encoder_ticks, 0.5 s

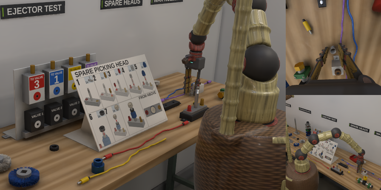R joints 27 39 27 71 1 43 51, 641 -301 30, 1 1 -100, 98 20 1, 36. Torso joints 275. Base. Camera -799 1128 692, 75 -58 -33, -60 -80 6
2350,2490,2351,2861,2057,2532,2628,36,275,0,0,2048

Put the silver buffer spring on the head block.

2350,2490,2351,2861,2057,2532,2628,18,275,0,0,2048
